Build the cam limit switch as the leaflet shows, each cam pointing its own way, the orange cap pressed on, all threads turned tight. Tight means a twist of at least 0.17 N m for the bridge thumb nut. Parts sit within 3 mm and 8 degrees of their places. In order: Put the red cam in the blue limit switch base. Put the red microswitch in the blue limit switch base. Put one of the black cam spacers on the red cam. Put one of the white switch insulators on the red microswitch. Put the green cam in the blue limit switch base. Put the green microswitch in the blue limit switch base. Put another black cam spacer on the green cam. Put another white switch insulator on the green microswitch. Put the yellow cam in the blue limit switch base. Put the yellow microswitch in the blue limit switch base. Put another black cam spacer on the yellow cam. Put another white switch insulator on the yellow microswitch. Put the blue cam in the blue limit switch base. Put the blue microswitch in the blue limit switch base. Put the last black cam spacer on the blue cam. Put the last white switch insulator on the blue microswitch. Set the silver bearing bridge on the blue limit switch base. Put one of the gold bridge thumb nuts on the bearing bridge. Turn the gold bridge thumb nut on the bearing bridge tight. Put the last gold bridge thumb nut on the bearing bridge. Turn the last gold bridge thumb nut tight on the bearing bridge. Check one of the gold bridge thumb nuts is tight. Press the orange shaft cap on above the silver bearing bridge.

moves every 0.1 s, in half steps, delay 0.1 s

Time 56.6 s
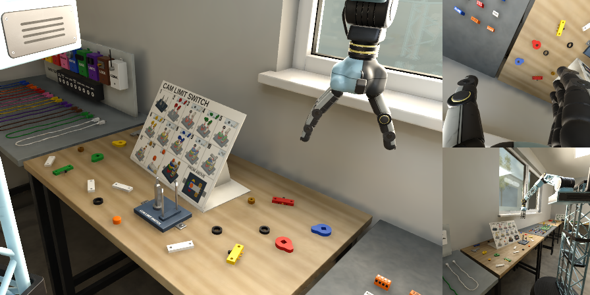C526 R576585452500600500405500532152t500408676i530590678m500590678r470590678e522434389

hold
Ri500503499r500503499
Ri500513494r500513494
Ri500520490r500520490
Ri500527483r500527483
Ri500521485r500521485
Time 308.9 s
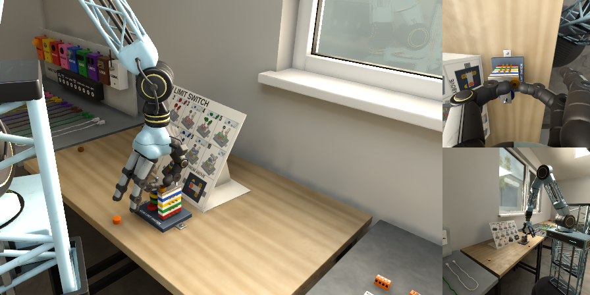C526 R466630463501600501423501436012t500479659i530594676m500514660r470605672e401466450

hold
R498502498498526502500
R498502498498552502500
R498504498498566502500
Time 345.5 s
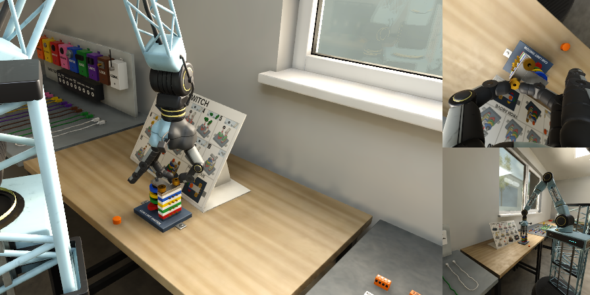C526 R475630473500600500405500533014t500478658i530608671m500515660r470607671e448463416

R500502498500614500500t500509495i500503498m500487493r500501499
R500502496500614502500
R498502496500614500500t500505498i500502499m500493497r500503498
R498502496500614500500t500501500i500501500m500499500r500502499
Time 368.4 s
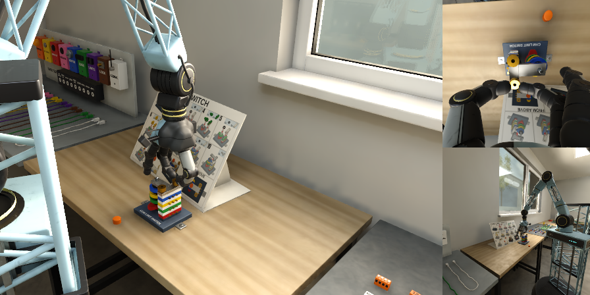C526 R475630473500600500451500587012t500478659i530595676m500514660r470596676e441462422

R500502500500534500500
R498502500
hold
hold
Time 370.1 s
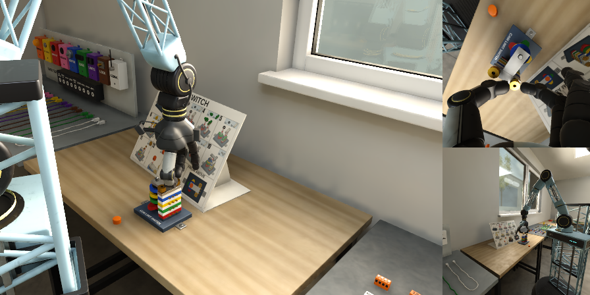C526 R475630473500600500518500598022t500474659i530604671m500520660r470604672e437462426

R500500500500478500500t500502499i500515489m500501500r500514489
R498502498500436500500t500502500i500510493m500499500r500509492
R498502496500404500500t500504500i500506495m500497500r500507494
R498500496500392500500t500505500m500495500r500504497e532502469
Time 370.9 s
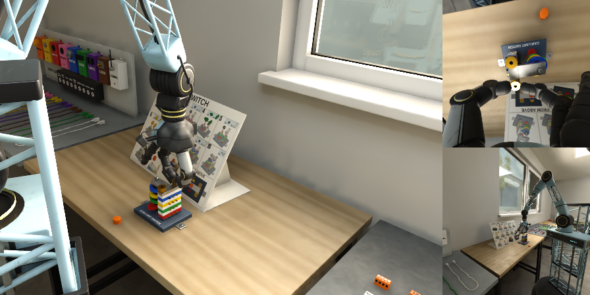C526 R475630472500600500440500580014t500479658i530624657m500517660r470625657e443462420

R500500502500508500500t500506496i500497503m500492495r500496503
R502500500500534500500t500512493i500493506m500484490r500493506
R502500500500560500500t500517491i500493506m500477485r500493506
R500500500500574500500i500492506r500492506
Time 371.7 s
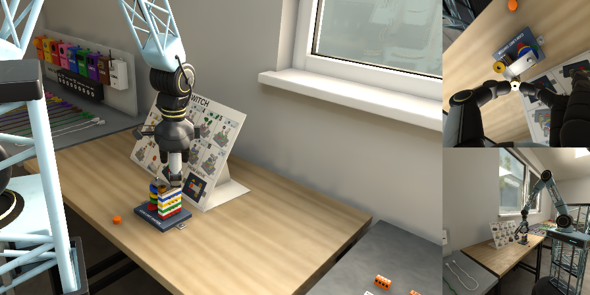C526 R475630473500600500500500600014t500479659i530611668m500516660r470611668e438462425

R502502500500518500500t500517490i500493504r500492505
Ri500493504r500492505
hold
Rt500516491i500496502m500477485
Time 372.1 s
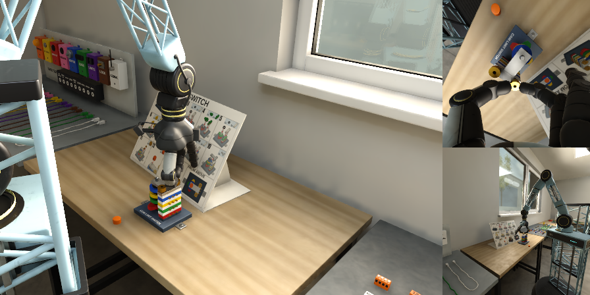C526 R475630473500600500513500599013t500479659i530602673m500515660r470601674e437462426

Rt500508496i500499500m500488494r500501500
R500500500t500499500i500503499m500499500r500503498
R500498498m500501500
R500498498t500499500i500502499
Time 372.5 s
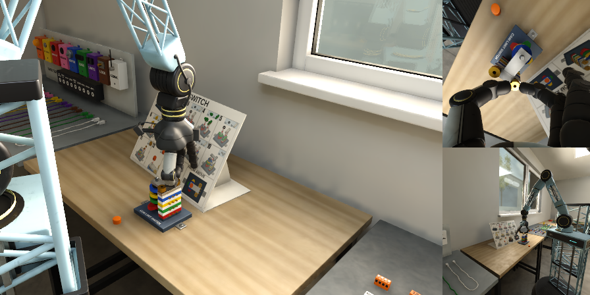C526 R475630473500600500513500599014t500478659i530602673m500515660r470601674e437462426

R500490498t500498500m500502500
R500478500500498500500m500502500
R494472494500482500500t500495500i500504497m500506500r500504498
R483476483500456500500t500497500i500513491r500513492
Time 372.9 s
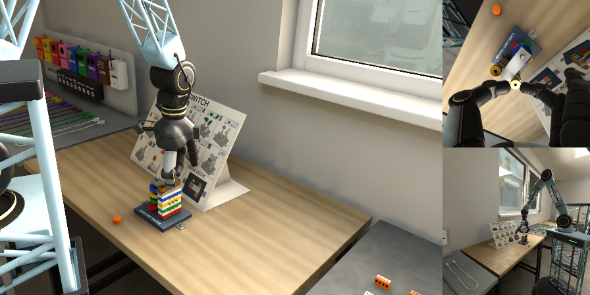C526 R475628473500600500513500599017t500477659i530602673m500517661r470602673e436461424

R473488475500432500500t500499500i500515490r500516489
R467496468500416500500i500514490r500513490
R469500468500412500500i500510492r500510492
R471504469498418500500i500507494r500507494
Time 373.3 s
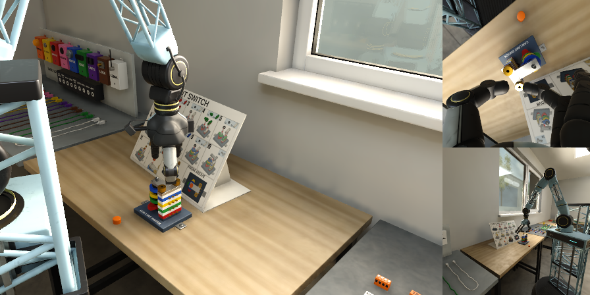C526 R470625467501600500464500593024t500475658i530619662m500522661r470618662e433457416

R479512477498440500500
R488524489500468502500t500501499
R496528496r500501499
R500524500r500501499
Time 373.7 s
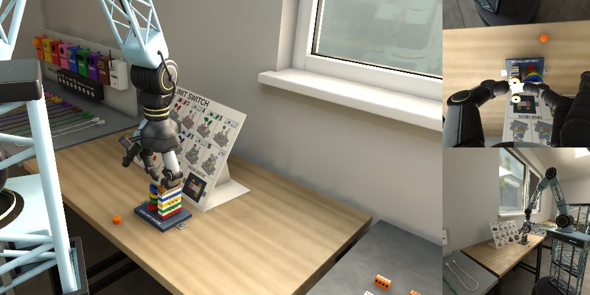C526 R466628463500600500433500575024t500475658i530624657m500522661r470624658e436458416

R500514500
R500506500
hold
hold
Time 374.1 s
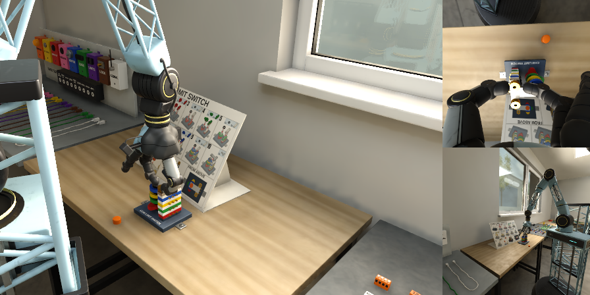C526 R466631463500600500434500575024t500476658i530624657m500522661r470624657e437459417

Rm500499499
R500498500t500503500m500495499
R502496500t500505500
Rm500495500
Rt500504500m500495500
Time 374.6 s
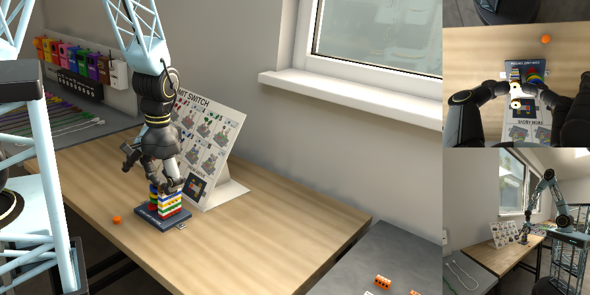C526 R466630463500600500434500575017t500478658i530624657m500518660r470624657e437459417

Rt500498500m500495500
R500500502500506500500m500495500
R500500502500540500500t500502498m500496498r500499501
R502502500500578500500t500509496i500494505m500488493r500496504
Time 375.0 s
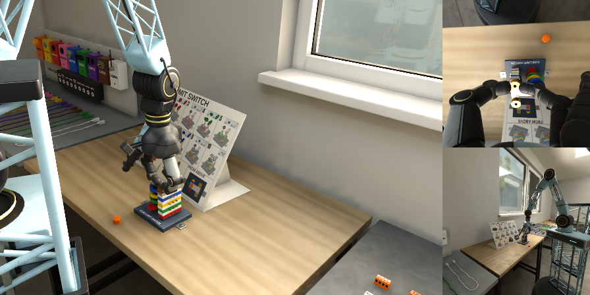C526 R466630464500600500435500576013t500478658i530624657m500515660r470624657e437459417

R502500500500602500500t500514492i500493506m500480486r500493506e481500519
R502500500500606500500t500516491i500492506m500476484r500492506
R504500500500606500500t500517491i500492506m500475484r500492506
R504500500500606500500i500492506r500492506
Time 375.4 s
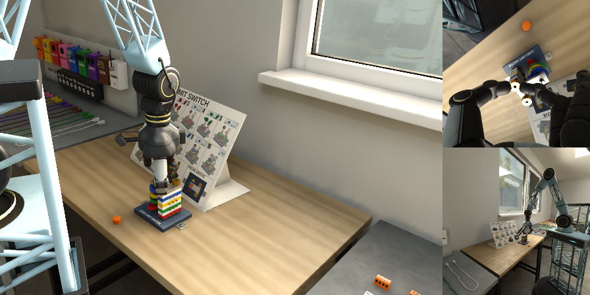C526 R467630464500600500499500600013t500479658i530616664m500515660r470617663e432459421

R502500498500606500500i500492505r500492505
R506502496500608500500i500492505r500492505
R508502494498608500500i500492505r500492505
R510502491498602500500i500492505r500492505
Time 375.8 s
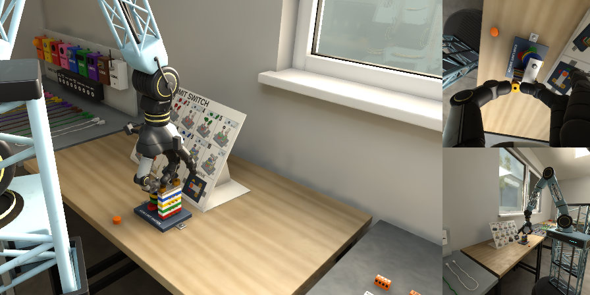C526 R466630465500600500565500576012t500480658i530607670m500516661r470607669e427459426

R508502490500568500500i500492504r500492505
Ri500494503r500492504
R502502492i500495502
hold
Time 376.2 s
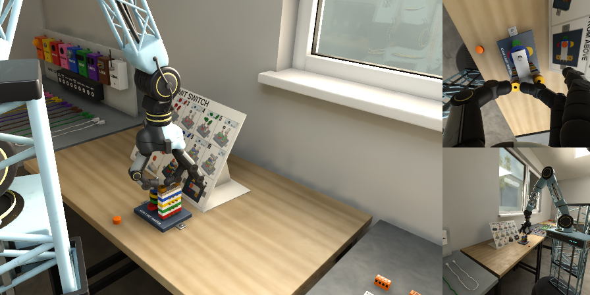C526 R467630465500600500589500545013t500480659i530598675m500516661r470598675e425459428

hold
Rt500508495m500486492
R502500492t500499500i500501499m500499500r500501500
Rm500501500
Rt500499500
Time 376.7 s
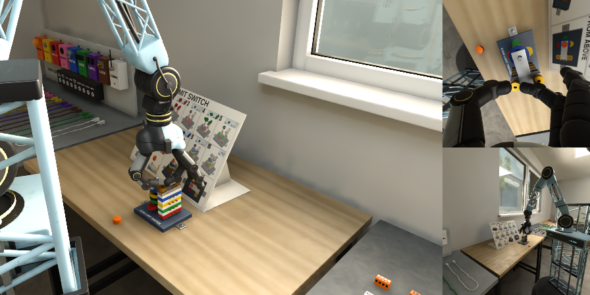C526 R467630464500600500589500545014t500479659i530596675m500516661r470597676e425459428

Rt500499500i500501500m500502500
Rt500498500m500502500
Rt500495500i500502500m500506500r500501499
Rt500496500i500513493r500514492
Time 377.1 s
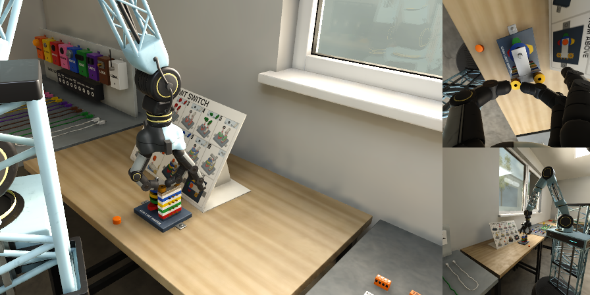C526 R467630464500600500589500545016t500478659i530597675m500518661r470597676e426459428

Ri500517490m500504499r500517490
Rt500500499i500516490m500501499r500518489
R500492500i500515489r500514489
R500480500i500510492r500510492
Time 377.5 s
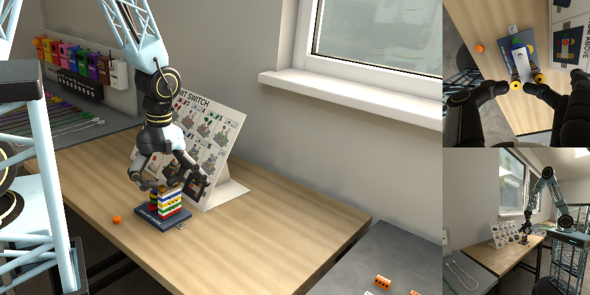C526 R467630464500600500589500545024t500475658i530613666m500523660r470613666e426459428

R494466500500512500500i500507494r500507494
R484460499500532500500
R470466499498550500500i500502498
R456482498496562500500e463490484
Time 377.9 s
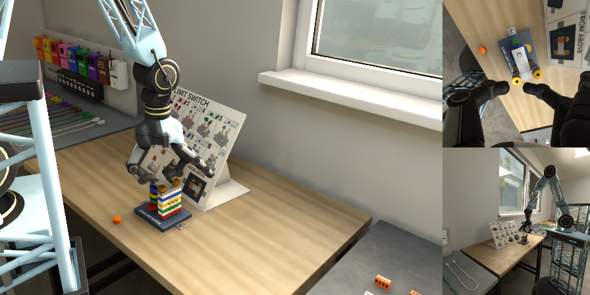C526 R466624464500600500593500536024t500475658i530623658m500523660r470624658e421456423

R446496495494568500500
R438506493492570502500
R428512492488570501500
R424528494488570503500
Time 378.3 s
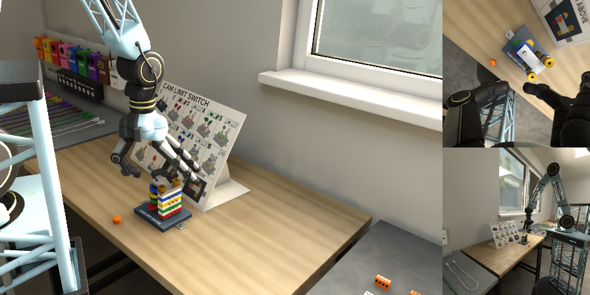C526 R454623462499600496599500485024t500475658i530624657m500523660r470624657e412455422

R424560498490566506500
R432586503492558506500
R450594508494540504500
R466582508498524502500
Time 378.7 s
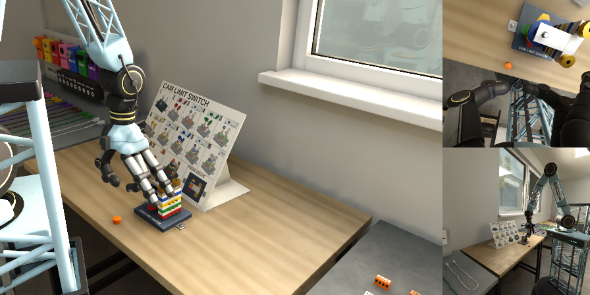C526 R440636462494599490584500445024t500475658i530624657m500523660r470624657e412461440

R482558505502512500500
R492536504502506500500
R496516502
hold
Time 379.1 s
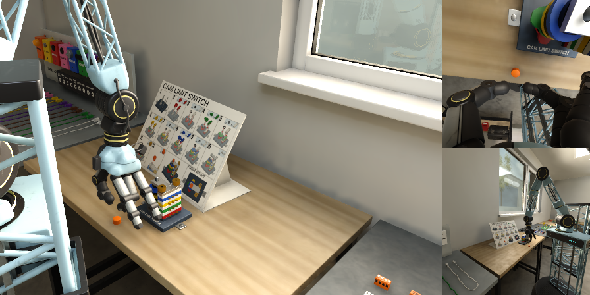C526 R436647463493599490578499438024t500475658i530624657m500523660r470624657e416467449

hold
hold
hold
R502512500
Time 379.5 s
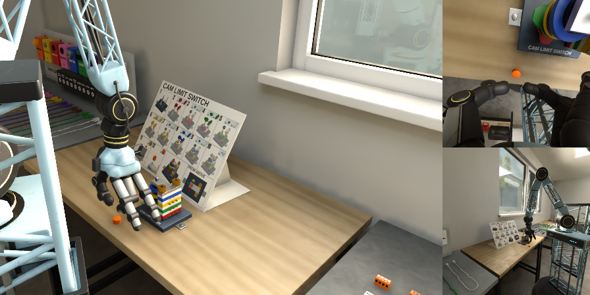C526 R436647463493599490579500438024t500475658i530624657m500523660r470624657e416467449

R502526500
R502538502500502500500
R504540502
R502532500
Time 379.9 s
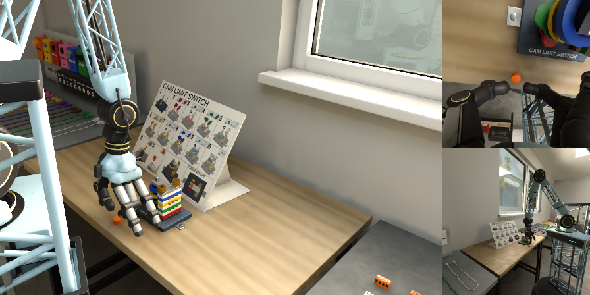C526 R436653463493599490578500438024t500475658i530624657m500523660r470624657e422471455

R502522500t500502501m500498500
R500512500t500505501m500495500
Rt500505500m500495500
Rt500504500m500495500
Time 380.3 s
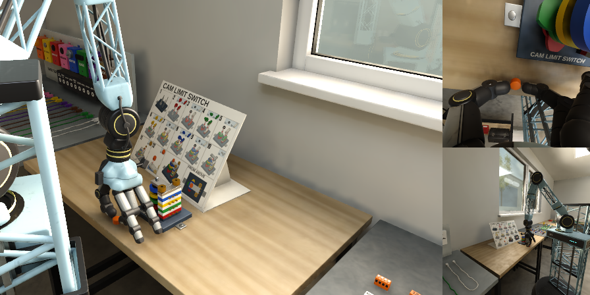C526 R437657463493599490578500438017t500479658i530624657m500519660r470624657e425474457

Rt500504500m500495500
Rt500500499m500497498
Rt500501498i500496504m500495497r500496503
Ri500493506r500494505
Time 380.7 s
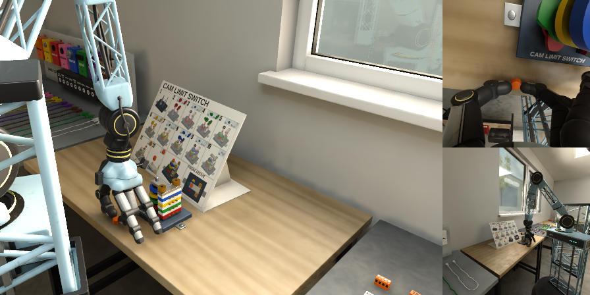C526 R436656463493599490578500438014t500479658i530624657m500517660r470624658e425474457

Rt500504498i500493506m500494498r500492506
Ri500494505r500492506
Rt500505498i500492506m500493497r500492506
Rt500506497m500492496r500492505
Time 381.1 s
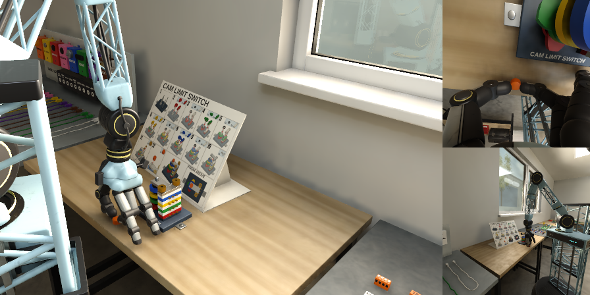C526 R436656463493599490578500438014t500479658i530615665m500517660r470614666e425474457

R500494500i500494504m500491496r500492505
R498484500t500507497i500493505r500492505
R498464500i500492505m500490495r500492505
R500444500i500494504r500492505e460458450
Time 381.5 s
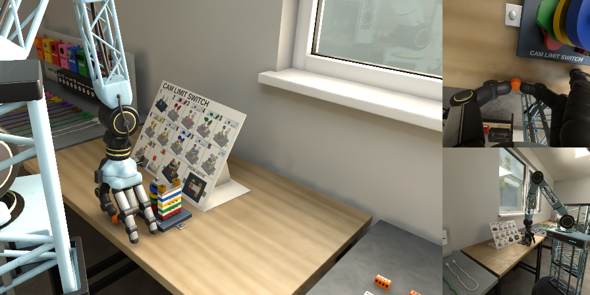C526 R436654463493599490578500438014t500479658i530609669m500517660r470605671e423473456

R500420500i500496502r500493504
R500402500t500507496i500496502r500495502
R504388502500496500500
R514382509500488500500i500496502r500497501
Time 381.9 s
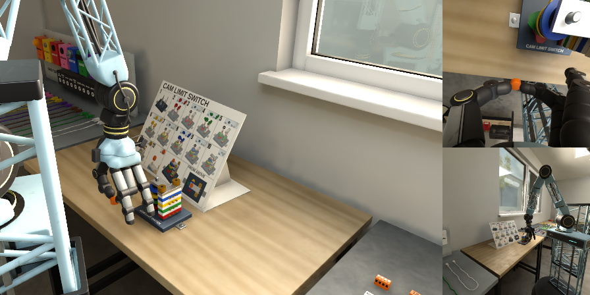C526 R436635463493599491579500438014t500479658i530602673m500517660r470596676e410459436

R535392520498470500500
R564418535498444500500i500496502
R588452548498424500500
R599482555498414500500
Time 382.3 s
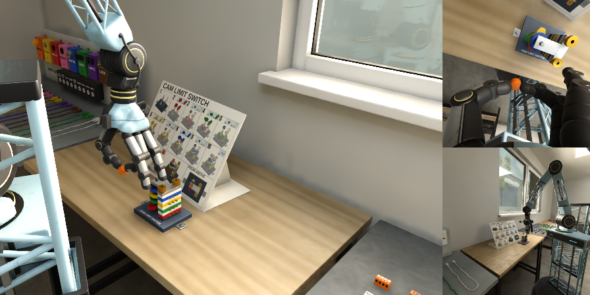C526 R447617469496599489595500467014t500479658i530598675m500517660r470595676e407455424

R590508550498422500500i500498501
R566532537498442500500
R541544522500464500500
R518544509
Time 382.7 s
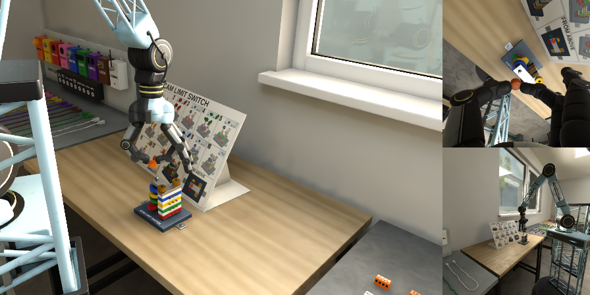C526 R462622477500599487600501510014t500479658i530597676m500517660r470595676e414460436

R504532502502496498500
hold
hold
hold
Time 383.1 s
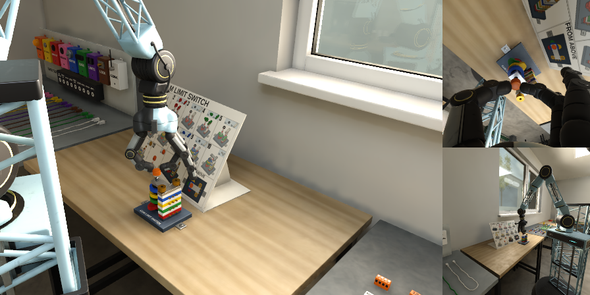C526 R462626478501599488599500512014t500479658i530597676m500517660r470595676e416461439

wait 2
R500502498498500500500t500508495i500500499m500487494r500502499
R500504498496500498500t500514492i500502498m500479488r500504498
R500508500496500498500t500517489i500502499m500474484r500503499
R500508500i500501500m500474483r500501500
